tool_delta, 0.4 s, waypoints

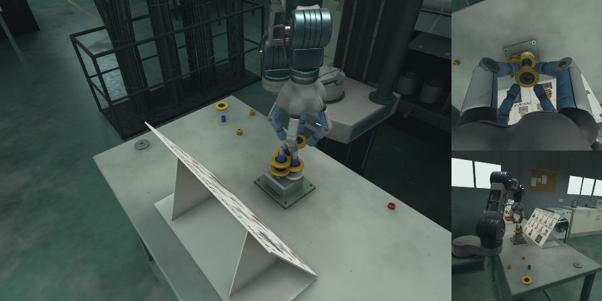R 145 468 581, 0 100 0, -40 0 -92, 48, tips 0 -33 157, 34 0 157, 0 34 157, -33 0 157. Base. Camera 1503, -4 65 76, 100 6 0

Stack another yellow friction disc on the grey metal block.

R501499508500500500485t500503499i497500499m500496499r504500499 B500500500
